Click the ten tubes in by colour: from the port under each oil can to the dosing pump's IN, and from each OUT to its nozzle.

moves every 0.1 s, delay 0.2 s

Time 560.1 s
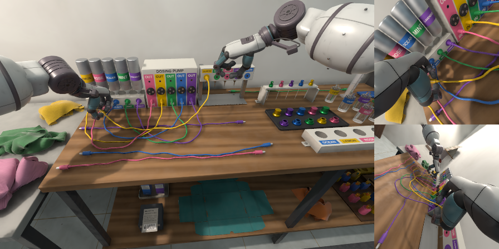C538 R538564409477594525403477498005t524540633i527576635m509554593e632531305 L409600401492600501483500402008t524460633i526418636m509445594e351528275 E495538

L491491499i501506499
hold
hold
hold
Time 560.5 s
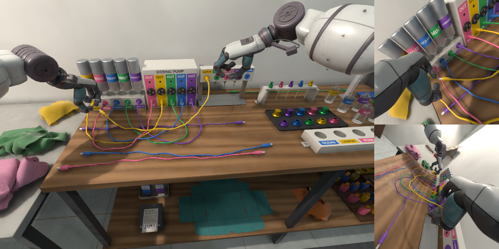C538 R538565410477594525403477498005t524540633i527576635m509554593e632531305 L404595401500600500483500402005t524460633i526422636m509445593e350528272 E495538

hold
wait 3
L500499500
hold
hold
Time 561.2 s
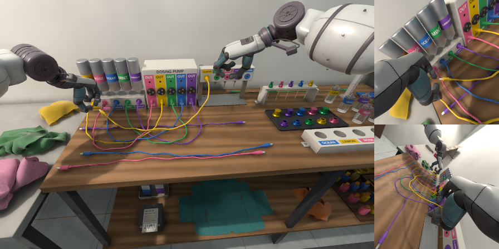C538 R538565410477594525403477498005t524540633i527576635m509554593e632531305 L404595401500600500483500402005t524460633i527423635m509445593e349528272 E495538

hold
L502503500501504500500
L505506501502508501500
L508509502503512502500
